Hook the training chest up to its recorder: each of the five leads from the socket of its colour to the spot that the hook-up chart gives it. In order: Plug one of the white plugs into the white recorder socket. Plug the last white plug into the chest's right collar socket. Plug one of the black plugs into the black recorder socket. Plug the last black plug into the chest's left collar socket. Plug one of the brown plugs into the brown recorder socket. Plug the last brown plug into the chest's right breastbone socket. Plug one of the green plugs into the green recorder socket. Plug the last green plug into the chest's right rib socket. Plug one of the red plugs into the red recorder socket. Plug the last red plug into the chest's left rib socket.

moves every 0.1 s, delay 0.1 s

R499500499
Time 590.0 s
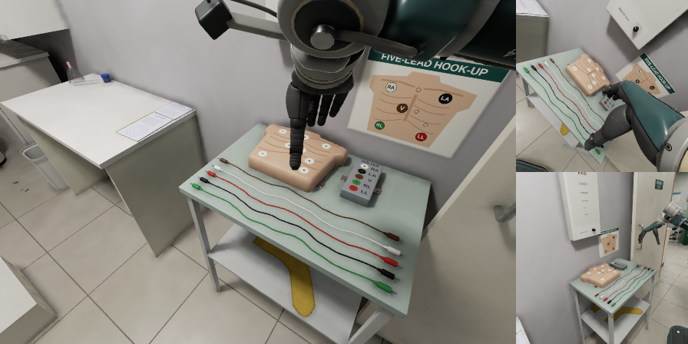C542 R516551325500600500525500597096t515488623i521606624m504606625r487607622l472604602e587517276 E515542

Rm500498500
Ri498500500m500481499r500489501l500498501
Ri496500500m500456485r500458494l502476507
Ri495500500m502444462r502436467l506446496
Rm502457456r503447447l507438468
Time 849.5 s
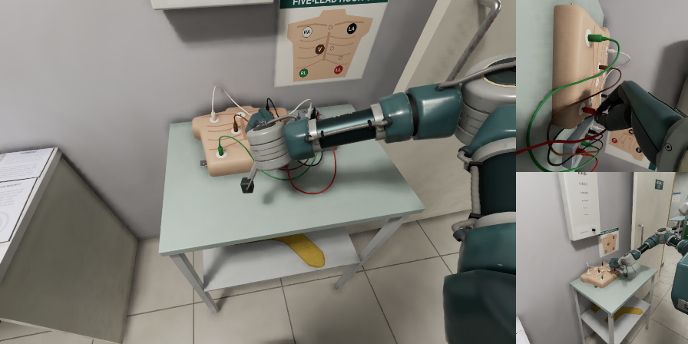C550 R511606369555562556428500569000t515538625i516553626m507544574r490540566l479539559e577543312 E490550

Rt501514496i502485495m500500497r500500497l501500497
Rm500500497r500500497l501501497
Ri503486495m500500497
Rm500500497r500500497l500500498
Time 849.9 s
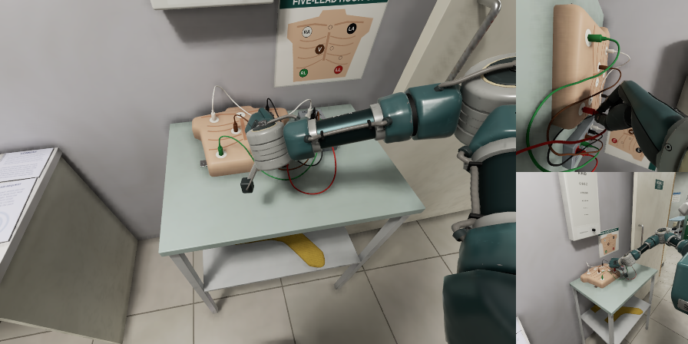C550 R511606369555562557428500569000t515538625i516551626m507544570r490540562l479540556e577543312 E490550

Rt502517494i503484494m500500497r500500497l500500498
Rt502520493i502481492m500500497l500500498
Rt502522491i502478490m500500497r500501497l500501498
Rt503525489i504476488m500500497l500501498
R500502498t504528488i505473487m500501498e500498500
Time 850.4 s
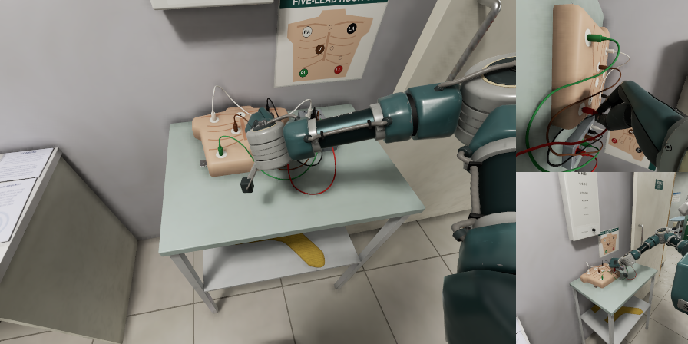C550 R511606369555562557428500569000t514539625i517550625m507544566r490540558l479540553e577543312 E490550

R500504498t505530486i506472484m500501498r500501499l500501499
R500505497
R500507497r500501499
R501509497i506472485r499501499
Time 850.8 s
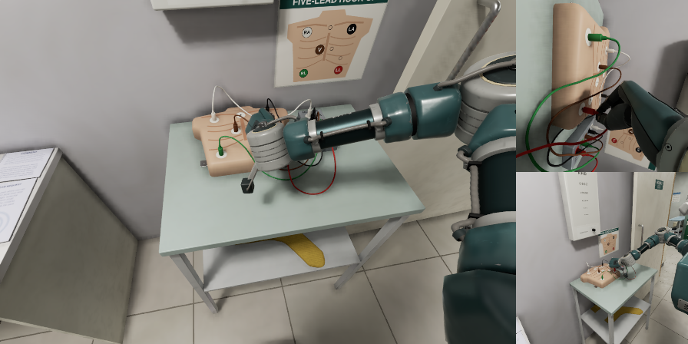C550 R511607370555561557428499570000t513541624i517549625m507545563r490542557l478541551e577542312 E490550

R501511496
R501512495t507526488r500501499
R501513495
R501514495
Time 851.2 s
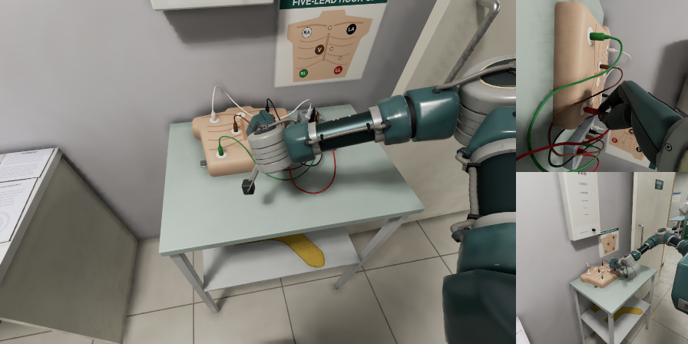C550 R511608370554561558428499569000t508546622i517550625m507545563r490543556l478541551e577544312 E490550

R501516495
R501517495
R501518495
hold
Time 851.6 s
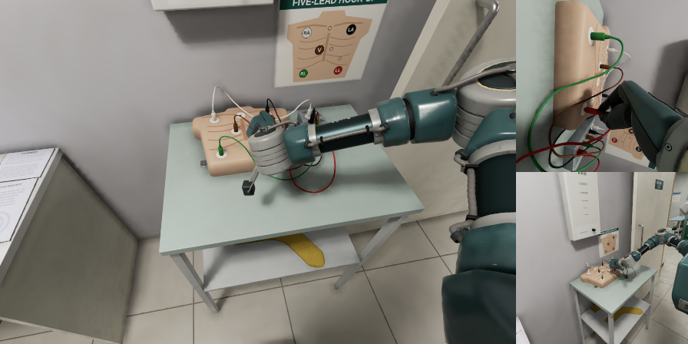C549 R512608371554561558428498570000t508546622i517550625m507545563r490543556l478541551e577544313 E490550

hold
hold
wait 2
R500508497t510518492i505474487m500500501r500500501
R500500499t509505498i502489495m500499505r500499504l500499501
